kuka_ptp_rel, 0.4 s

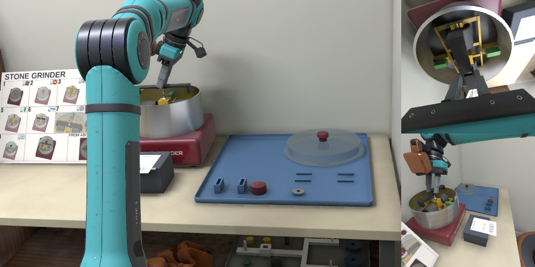R joints 22 17 78 26 86 -92, 813 -204 987, 16 40 -90, -93 38 0, 29. Camera -726 -94 1369, 93 -13 -34, -17 -98 -11

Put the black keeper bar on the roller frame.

PTP_REL {A1 0.11, A2 0.03, A3 1.23, A4 0.30, A5 -0.92, A6 -0.89}
GRIP(0.6)
